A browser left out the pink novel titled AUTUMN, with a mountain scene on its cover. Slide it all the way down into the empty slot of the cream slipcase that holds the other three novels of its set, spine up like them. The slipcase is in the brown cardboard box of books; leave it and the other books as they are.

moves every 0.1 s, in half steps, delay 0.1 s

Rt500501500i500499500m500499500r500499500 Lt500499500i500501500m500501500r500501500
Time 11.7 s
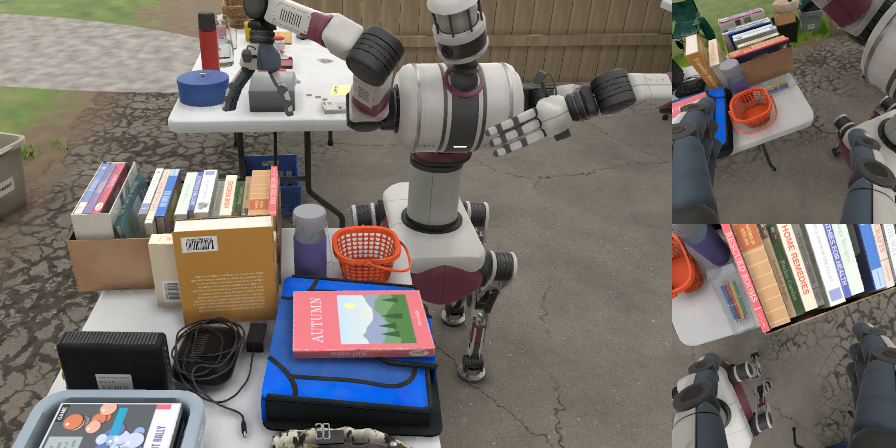C529 R453628627493596472402499521126t500425645i523574647m500574647r477574647e520590597 L588627580415549521534519592126t500576645i523426647m500426647r477426647e698614616

R503494489500496500500t500509500i500491500m500491500r500491500 L499506494503496501500t500491500i500509500m500509500r500509500
R505486472499490503500t500512500i500488500m500488500r500488500 L498514488508490502500t500488500i500512500m500512500r500512500
R508478449499482503500t500511500i500489500m500489500r500489500 L494524478515484503500t500489500i500511500m500511500r500511500
R514474430499474503500t500509499i500490499m500490499r500490499e529506498 L493534467522478502500t500491500i500511500m500511500r500511500
R516474418497470504500t500507499i500489499m500489499r500489499e533512493 L490540462527474503500t500493500i500511500m500511500r500511500
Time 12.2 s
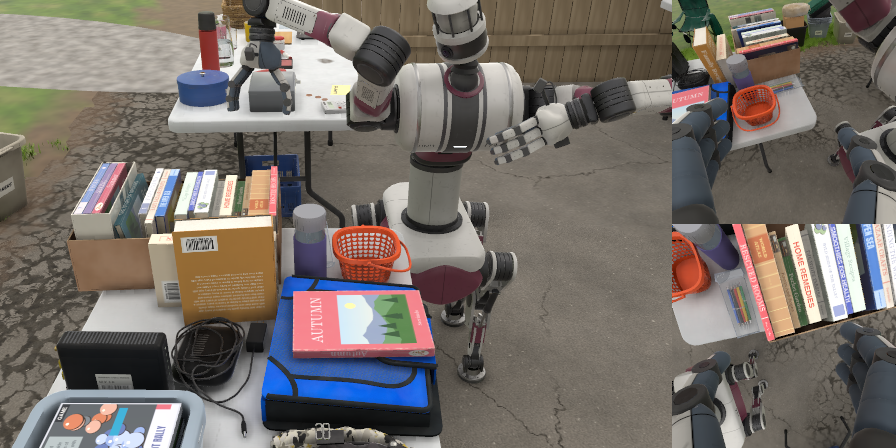C529 R455624617495596471400497508105t500437646i523560647m500560647r477560647e525590597 L587632575412545517523509597106t500563645i523439647m500439647r477439647e698616615

R517478412497468506500t500506500i500489500m500489500r500489500e534512495 L492540461528472505500t500494500i500511500m500511500r500511500
R518484410497468506500t500506500i500488500m500488500r500488500e531514494 L493540463526472506500t500494500i500511500m500511500r500511500
R517492408496468505500t500507500i500487500m500487500r500487500e524514493 L492540461526472506500t500493500i500511500m500511500r500511500
R516498406496468505500t500508500e519514494 L491540459526474506500t500492499i500511500m500511500r500511500
R516502406494468506500t500509500i500495500m500495500r500495500e521516493 L492538461527476508500t500491499i500511500m500511500r500511500
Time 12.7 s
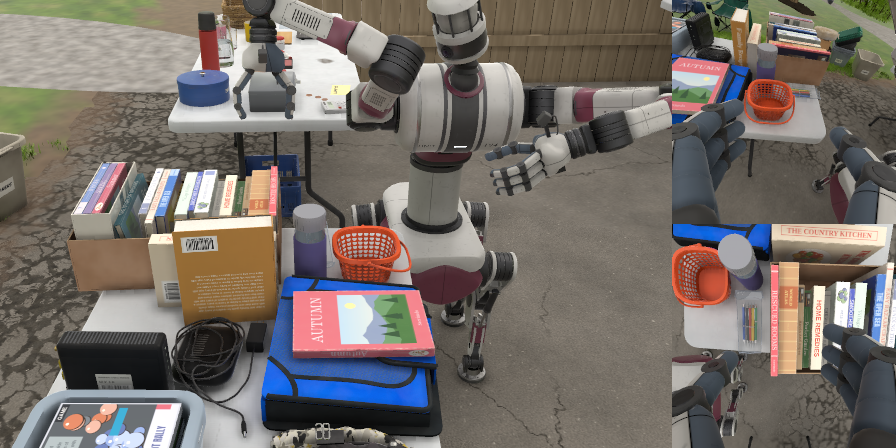C529 R460620595499595469402493481082t500444645i523544647m500544647r477544647e532594596 L584641565408538506501487599084t500556646i523454647m500454647r477454647e699620614

R518506405494468506500t500510499i500498500m500498500r500498500e516518491 L492540461528476509500t500490500i500512500m500512500r500512500
R516510406495468507500t500510499i500499500m500499500r500499500e514516492 L492538461528476509500t500490500i500512500m500512500r500512500
R516514406495468507500t500502500i500497500m500497500r500497500e510516490 L492538461528476509500t500490500i500505500m500505500r500505500
R517516408494468506500t500510500i500492500m500492500r500492500e505518493 L492538461529476511500t500490500i500505500m500505500r500505500
R515522409494468506500t500501500i500499500m500499500r500499500e504518491 L492540461527478512500t500489500
